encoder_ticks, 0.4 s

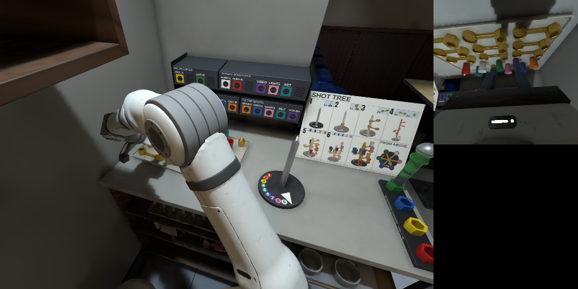R joints -41 32 89 -52 54 100, 634 304 142, 59 -33 -73, 49 87 0, 40. Torso joints 379. Base. Head -6 39. Camera 9 141 621, 77 -8 -63, -11 -99 0
1586,2415,3063,1459,2666,3188,40,379,0,0,2048,1977,2494

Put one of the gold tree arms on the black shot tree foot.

1594,2423,3066,1452,2653,3194,40,379,0,0,2048,1977,2495
